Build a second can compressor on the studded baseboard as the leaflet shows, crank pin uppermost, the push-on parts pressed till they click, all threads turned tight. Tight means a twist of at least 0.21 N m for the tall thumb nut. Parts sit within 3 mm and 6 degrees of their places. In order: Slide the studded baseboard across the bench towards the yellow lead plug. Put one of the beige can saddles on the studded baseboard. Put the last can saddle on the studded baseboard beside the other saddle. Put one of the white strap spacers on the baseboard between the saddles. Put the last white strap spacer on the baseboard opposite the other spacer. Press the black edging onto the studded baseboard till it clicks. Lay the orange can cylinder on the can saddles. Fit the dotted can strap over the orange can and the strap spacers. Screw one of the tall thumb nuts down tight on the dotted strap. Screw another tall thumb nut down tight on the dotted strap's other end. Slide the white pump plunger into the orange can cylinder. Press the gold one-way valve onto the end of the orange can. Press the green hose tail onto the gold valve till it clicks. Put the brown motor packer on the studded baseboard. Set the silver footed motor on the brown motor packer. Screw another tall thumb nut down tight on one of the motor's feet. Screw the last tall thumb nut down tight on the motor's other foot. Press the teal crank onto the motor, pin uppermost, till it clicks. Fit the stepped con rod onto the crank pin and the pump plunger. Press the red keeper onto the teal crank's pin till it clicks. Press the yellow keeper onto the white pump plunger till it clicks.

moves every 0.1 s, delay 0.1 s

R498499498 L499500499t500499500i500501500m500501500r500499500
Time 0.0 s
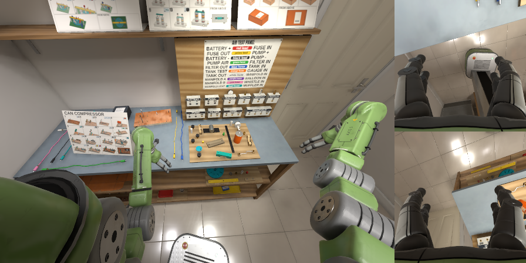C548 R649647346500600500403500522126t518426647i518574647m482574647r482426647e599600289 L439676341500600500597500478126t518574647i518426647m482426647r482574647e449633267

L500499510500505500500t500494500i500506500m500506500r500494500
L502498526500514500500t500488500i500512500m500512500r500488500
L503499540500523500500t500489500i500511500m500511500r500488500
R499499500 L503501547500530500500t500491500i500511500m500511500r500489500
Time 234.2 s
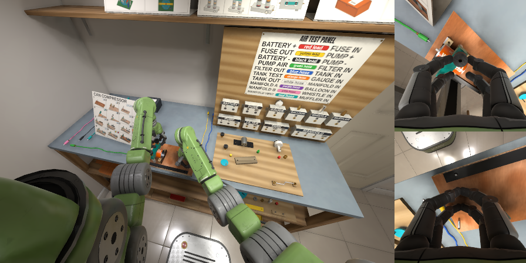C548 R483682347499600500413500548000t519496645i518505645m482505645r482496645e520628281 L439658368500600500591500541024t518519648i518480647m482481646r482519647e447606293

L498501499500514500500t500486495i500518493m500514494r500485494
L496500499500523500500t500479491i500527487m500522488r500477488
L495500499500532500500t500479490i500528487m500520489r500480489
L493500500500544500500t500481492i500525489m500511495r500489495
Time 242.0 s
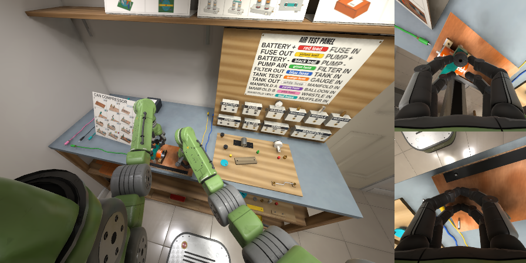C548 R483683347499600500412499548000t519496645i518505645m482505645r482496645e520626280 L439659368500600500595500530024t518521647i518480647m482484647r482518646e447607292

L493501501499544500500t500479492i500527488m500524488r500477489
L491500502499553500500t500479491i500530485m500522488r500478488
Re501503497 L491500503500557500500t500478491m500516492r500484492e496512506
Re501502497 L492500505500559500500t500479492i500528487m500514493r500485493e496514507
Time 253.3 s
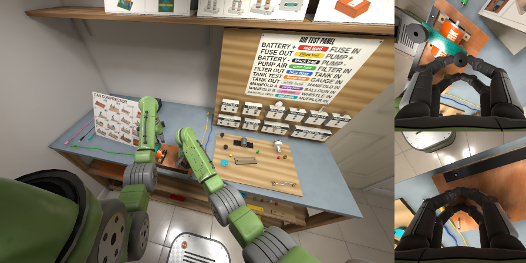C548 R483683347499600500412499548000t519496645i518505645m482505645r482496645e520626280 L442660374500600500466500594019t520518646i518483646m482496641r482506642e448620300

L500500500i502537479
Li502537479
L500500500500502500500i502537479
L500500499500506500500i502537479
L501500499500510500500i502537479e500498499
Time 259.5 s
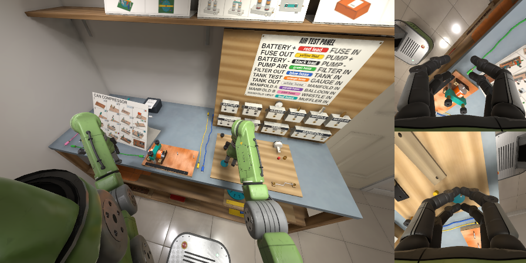C548 R545669345499600501455500411000t519494646i518507646m482508645r482494646e546623269 L391653337494600505446493584037t518527646i518473647m482474646r482526646e436618276

R540499498500465500500 L456502452502479502500
R540500498500465500500 L459502451502481502500
R541500498501465499500 L462502450502482501500
R542499498501465499500 L468502454501485501500
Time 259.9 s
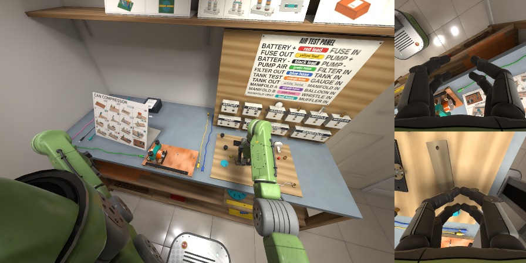C548 R562669345499600500505500400000t519494646i518507646m482508645r482494646e552620269 L373654317491599506424489564037t518527646i518473647m482474646r482526646e433621268

R542499497500465500500m500497499 L476502461501489501500
R542500498500465500500 L486501474500493501500
R544500498501465499500r500503499
R546501498501465499500 L500499498
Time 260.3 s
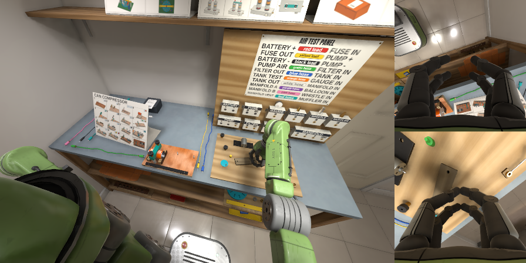C548 R579669345499600500553501415000t519494646i518507646m482508645r482494646e559616271 L364655304490599507415488552037t518527646i518473647m482474646r482526646e431622264

R549501498500465500500
R552501498500465500500
R553500498501466499500m500497499e525483510 L500500499
R549500497501471499500
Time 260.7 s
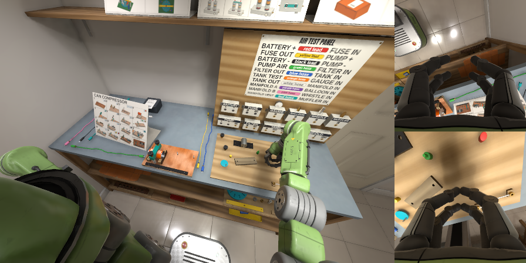C548 R600670344498600499588501452000t519494646i518507646m482508645r482494646e567611274 L363655304490599506416488552037t518527646i518473647m482474646r482526646e431622264

R542500497501477499500e522493509
R528501498501486499500e515501506
R512499499500494499500e506502503
L500499499
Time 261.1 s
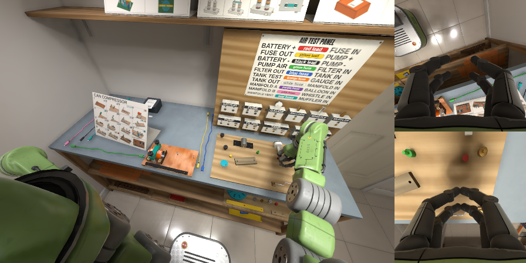C548 R615670344499600500598501479000t519494646i518507646m482508645r482494646e576607277 L363654304490599506416488552037t518527646i518473647m482474646r482526646e431622264

R499499499
R499499499501500500500
Rm500496499
R500500499
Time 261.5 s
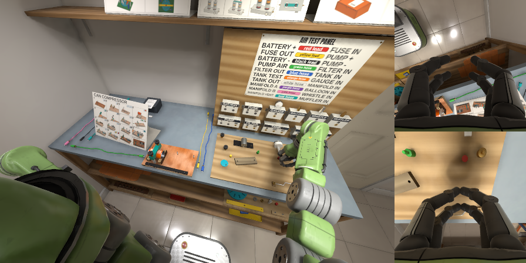C548 R615669344499600500598501479000t519494646i518507646m482508645r482494646e576607277 L363654303490599506416488552037t518527646i518473647m482474646r482526646e431622264

L501499498
hold
Rr500504499
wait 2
B501500500
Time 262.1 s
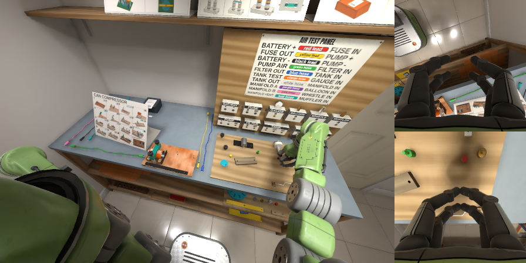C548 R615670344499600500598501479000t519494646i518507646m482507646r482494646e576607277 L363654303490599506416488552037t518527646i518473647m482474646r482526646e431622264

L500499499 B509497500
B521492499
B531488499
B533488498
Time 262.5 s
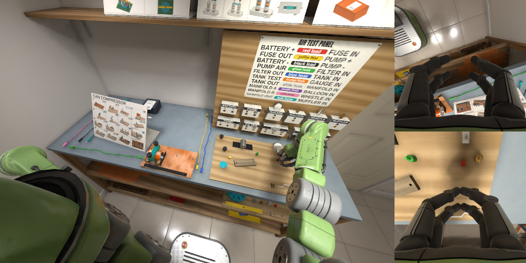C548 R616668345500600501598500479000t519494646i518507646m482507646r482494646e577607279 L364654305490599507416488552037t518527646i518473647m482474646r482526646e432622265

B526491499
B513495499
hold
hold
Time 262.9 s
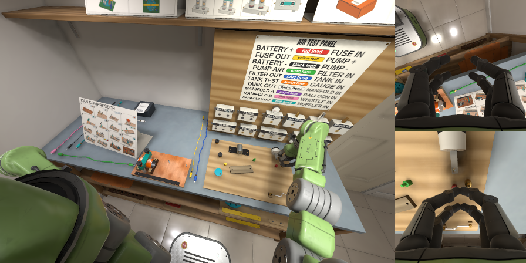C549 R614671341499600499598501479000t519494646i518507646m482507646r482494646e573607273 L362654301489599505416488552037t518527646i518473647m482474646r482526646e428621259

hold
hold
hold
hold
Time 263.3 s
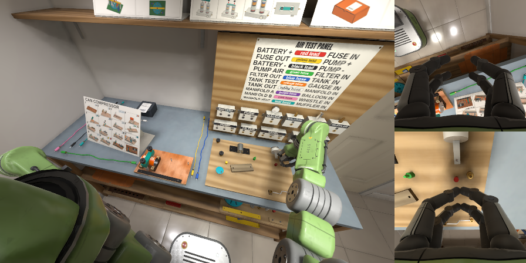C548 R616669345500600500598500479000t519494646i518507646m482507646r482494646e577607279 L364654304490599506416488552037t518527646i518473647m482474646r482526646e432622266

Rr500503498
hold
hold
hold
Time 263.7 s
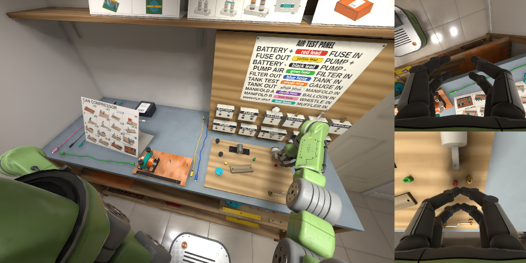C548 R615670343499600500598501479000t519494646i518507646m482507646r482494646e576607276 L363654303490599506416488552037t518527646i518473647m482474646r482526646e431622263

R500497512t500500499i500499499m500498499r500502499
R502496526t500494500i500506500m500505500r500495500
R502500528500499499500t500486501i500513501m500511501r500488501
R500506520t500486501i500515501m500513501r500486501
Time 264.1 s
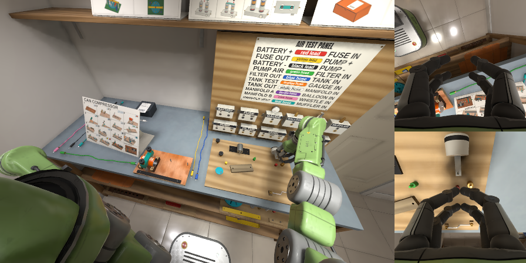C548 R616669351499600500598500479003t519490646i518509646m482509646r482492646e578605282 L364654304490599506416488552037t518527646i518473647m482474646r482526646e431622264

R499505509t500491500i500510501m500509501r500490501e501507508 Le500499500
Rt500498500i500504500
Rm500501500
Ri500499500
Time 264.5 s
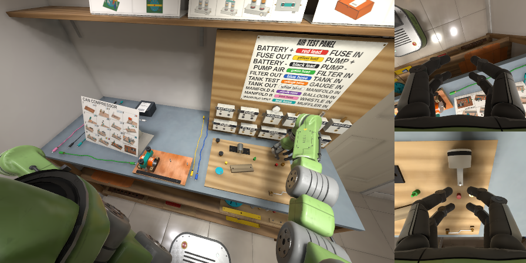C548 R615669354500600500598500480026t519479646i518521647m482520647r482480647e578604286 L363653303490599506416488552037t518527646i518473647m482474646r482526646e431620263

Rt500501500
Rr500501500
R501501500
R502501500
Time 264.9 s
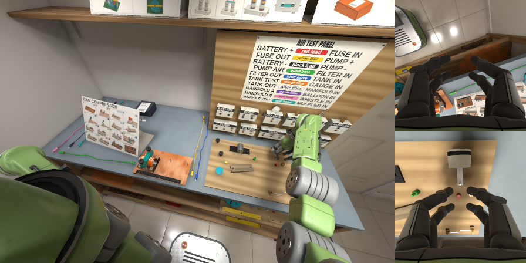C548 R615670354500600500598500480024t519480647i518520647m482520647r482480647e578605286 L363653303490599506416488552037t518527646i518473647m482474646r482526646e431620263

Rt500501500i500499500m500499500
hold
hold
hold
